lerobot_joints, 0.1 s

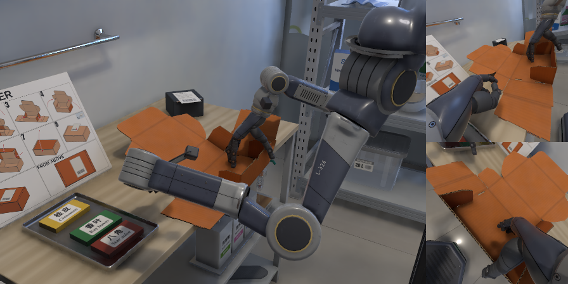R joints 27 29 -62 100 28 -92 24, 411 -40 798, -34 1 -94, 87 37 -31, 96, tips 15 -9 123, 21 106 124, 4 106 126, -12 107 122, -28 103 103. L joints 63 38 -52 74 81 -85 -48, 483 263 819, -12 -40 -91, -72 66 -19, 0, tips 32 -78 94, 29 -110 121, 5 -40 64, -10 -37 59, -22 -38 55. Torso joints 541. Base. Camera -22 970 1372, 44 -79 -43, -87 -50 2
{"right_j1.pos": 27.3, "right_j2.pos": 29.4, "right_j3.pos": -62.0, "right_j4.pos": 100.3, "right_j5.pos": 28.0, "right_j6.pos": -92.4, "right_j7.pos": 23.9, "right_grip.pos": 100, "right_thumb_x.pos": 15.2, "right_thumb_y.pos": -9.4, "right_thumb_z.pos": 123.0, "right_index_x.pos": 21.3, "right_index_y.pos": 105.7, "right_index_z.pos": 124.1, "right_middle_x.pos": 4.1, "right_middle_y.pos": 106.1, "right_middle_z.pos": 125.7, "right_ring_x.pos": -12.4, "right_ring_y.pos": 106.6, "right_ring_z.pos": 121.8, "right_little_x.pos": -27.7, "right_little_y.pos": 103.1, "right_little_z.pos": 102.9, "left_j1.pos": 62.7, "left_j2.pos": 38.5, "left_j3.pos": -52.0, "left_j4.pos": 73.8, "left_j5.pos": 80.5, "left_j6.pos": -85.5, "left_j7.pos": -48.0, "left_grip.pos": 0, "left_thumb_x.pos": 32.4, "left_thumb_y.pos": -77.6, "left_thumb_z.pos": 94.0, "left_index_x.pos": 28.6, "left_index_y.pos": -109.8, "left_index_z.pos": 121.1, "left_middle_x.pos": 5.4, "left_middle_y.pos": -40.0, "left_middle_z.pos": 64.1, "left_ring_x.pos": -9.7, "left_ring_y.pos": -37.3, "left_ring_z.pos": 58.5, "left_little_x.pos": -21.7, "left_little_y.pos": -37.6, "left_little_z.pos": 54.6, "t1.pos": 540.8, "forward.pos": 0.0, "left.pos": 0.0, "turn_left.pos": 0.0}

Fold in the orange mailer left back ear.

{"right_j1.pos": 26.6, "right_j2.pos": 29.9, "right_j3.pos": -61.7, "right_j4.pos": 98.5, "right_j5.pos": 29.0, "right_j6.pos": -92.7, "right_j7.pos": 23.9, "right_grip.pos": 100, "right_thumb_x.pos": 15.7, "right_thumb_y.pos": -7.6, "right_thumb_z.pos": 123.2, "right_index_x.pos": 21.3, "right_index_y.pos": 105.7, "right_index_z.pos": 124.1, "right_middle_x.pos": 3.0, "right_middle_y.pos": 118.2, "right_middle_z.pos": 123.4, "right_ring_x.pos": -12.5, "right_ring_y.pos": 106.6, "right_ring_z.pos": 122.0, "right_little_x.pos": -27.6, "right_little_y.pos": 104.6, "right_little_z.pos": 102.7, "left_j1.pos": 58.9, "left_j2.pos": 40.7, "left_j3.pos": -50.9, "left_j4.pos": 67.1, "left_j5.pos": 79.4, "left_j6.pos": -82.2, "left_j7.pos": -42.6, "left_grip.pos": 0, "left_thumb_x.pos": 32.3, "left_thumb_y.pos": -77.6, "left_thumb_z.pos": 94.0, "left_index_x.pos": 28.5, "left_index_y.pos": -109.8, "left_index_z.pos": 121.1, "left_middle_x.pos": 5.4, "left_middle_y.pos": -40.0, "left_middle_z.pos": 64.5, "left_ring_x.pos": -9.8, "left_ring_y.pos": -37.4, "left_ring_z.pos": 58.3, "left_little_x.pos": -22.0, "left_little_y.pos": -37.9, "left_little_z.pos": 54.9, "t1.pos": 540.2, "forward.pos": 0.0, "left.pos": -0.2, "turn_left.pos": 0.0}
